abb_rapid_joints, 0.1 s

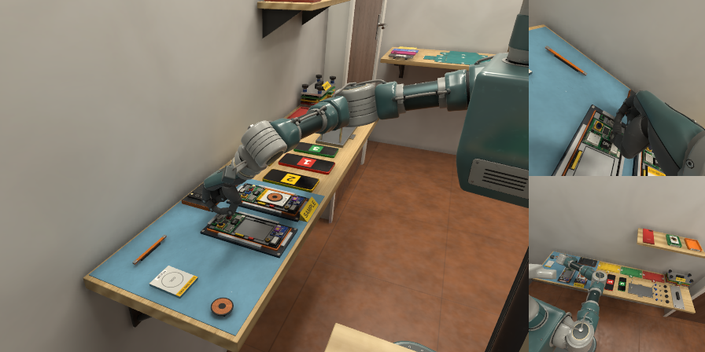R joints 74 -9 -88 75 37 -82 79, 543 249 825, 0 -1 -100, 99 13 0, 0, tips 17 40 106, 20 51 107, 7 46 59, -10 43 53, -22 43 48. Torso joints 618. Base. Camera 33 785 1325, 51 -71 -48, -81 -58 0
MoveAbsJ [74.3,-8.8,-88.4,74.6,37.5,-81.6,78.6], vmax, fine, tool0;
g_MoveTo 0.0;
Set_thumb [17.3,40.1,105.6];
Set_index [19.8,51.1,107.1];
Set_middle [6.9,46.2,59.0];
Set_ring [-9.9,43.3,53.2];
Set_little [-22.3,43.1,48.4];
Set_torso [617.5];
Set_base [0.0,0.0,0.0];

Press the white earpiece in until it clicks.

MoveAbsJ [73.6,-8.4,-88.8,74.6,36.9,-81.0,78.8], vmax, fine, tool0;
Set_thumb [18.1,40.1,104.8];
Set_index [20.3,51.6,106.9];
Set_middle [5.9,44.2,65.0];
Set_ring [-9.9,42.3,57.2];
Set_little [-21.3,41.1,52.4];
Set_base [0.0,0.1,0.0];
